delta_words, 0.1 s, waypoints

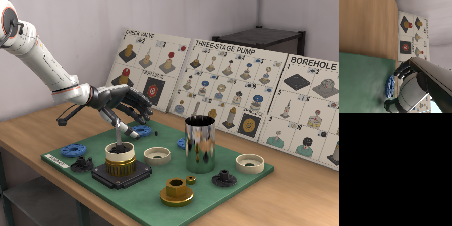R -124 553 1313, 74 67 -7, 16 -7 98, 89, tips 21 11 176, 30 121 178, 5 121 178, -18 122 173, -39 125 155. Base. Camera 594, -1 36 93, 100 4 0

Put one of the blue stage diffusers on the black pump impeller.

R down 4 tipaway 0 close 1t500501500i500500500r500500500l501500500 B500500500
